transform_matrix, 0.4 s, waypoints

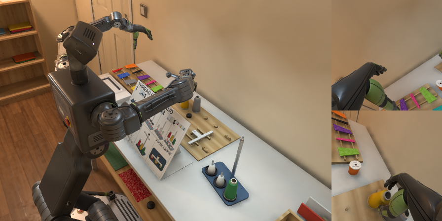R 637 61 94, 0 0 -100, 81 58 0, 51, tips 15 14 125, 24 80 126, 7 80 125, -10 40 66, -22 39 59. L 544 371 329, 26 0 -96, -96 1 -26, 96, tips 15 12 123, 21 -106 124, 4 -106 125, -13 -107 122, -28 -104 102. Base. Camera -263 -927 1008, 48 63 -61, 81 -59 2
right matrix: -0.584 0.812 -0.001 0.637 0.812 0.584 -0.001 0.061 0.000 -0.002 -1.000 0.094; gripper: 0.051; thumb: 0.015 0.014 0.125; index: 0.024 0.080 0.126; middle: 0.007 0.080 0.125; ring: -0.010 0.040 0.066; little: -0.022 0.039 0.059
left matrix: -0.006 -0.964 0.264 0.544 -1.000 0.005 -0.002 0.371 0.001 -0.264 -0.964 0.329; gripper: 0.096; thumb: 0.015 0.012 0.123; index: 0.021 -0.106 0.124; middle: 0.004 -0.106 0.125; ring: -0.013 -0.107 0.122; little: -0.028 -0.104 0.102
base: 0.000 0.000 0.000

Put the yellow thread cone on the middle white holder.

right matrix: -0.584 0.812 -0.002 0.636 0.812 0.584 -0.002 0.061 0.000 -0.003 -1.000 0.084; gripper: 0.049; thumb: 0.015 0.016 0.125; index: 0.024 0.077 0.126; middle: 0.007 0.078 0.125; ring: -0.010 0.040 0.065; little: -0.021 0.038 0.059
left matrix: -0.006 -0.964 0.265 0.543 -1.000 0.006 -0.001 0.372 0.000 -0.265 -0.964 0.329
